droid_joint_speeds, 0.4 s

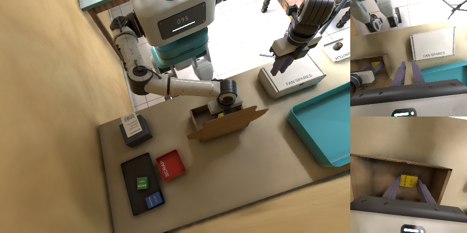R joints 98 3 -106 71 -77 78 -110, 497 23 18, 0 0 -100, 8 100 0, 54. L joints 128 44 -114 92 117 -94 38, 470 255 205, -1 0 -100, 7 100 0, 22. Torso joints 293. Base. Camera 753 -166 846, -39 -2 -92, 35 92 -17

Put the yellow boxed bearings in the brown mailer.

[0.05, 0.00, -0.01, 0.01, 0.05, 0.01, -0.01, 0.46, 0.00, 0.00, 0.00, 0.00, 0.00, 0.00, 0.00, 0.83, 0.000, 0.000, 0.000, 0.000]
